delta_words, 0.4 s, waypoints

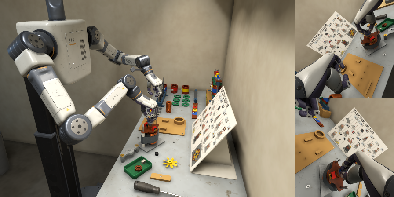R 7 495 899, 3 100 -6, 100 -3 3, 1, tips 16 39 123, 23 54 124, 6 56 123, -10 41 59, -21 40 54. L 33 465 1120, 0 100 0, -73 0 69, 10, tips 17 -29 106, 17 -65 108, 6 -44 74, -10 -40 66, -22 -39 60. Base. Camera 644, 0 39 92, 100 1 0

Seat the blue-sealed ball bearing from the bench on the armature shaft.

R down 15 near 4 tipaway 6 tipleft 3 close 1t500503499i500501501m500500501r500500502l500499502 L right 3 down 1 near 1 tipaway 0 open 1t500499500i500500500m500500500l500500500 B500500500
